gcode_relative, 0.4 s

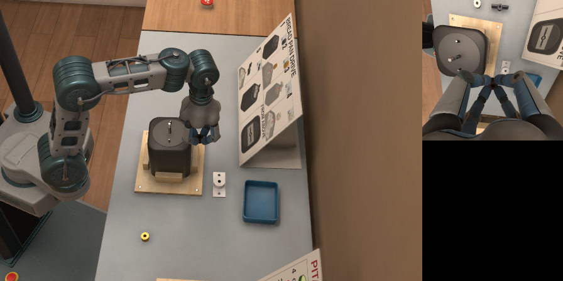R 499 218 201, -1 0 -100, 97 -26 -1, 16, tips 0 -18 156, 18 0 157, 0 18 157, -17 0 158. Base. Camera 860 -593 1360, -22 56 -80, 91 41 3

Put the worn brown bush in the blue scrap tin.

G91 G1 X83.3 Y-6.7 Z-37.1 A0.0 B0.1 C8.1 S1.6
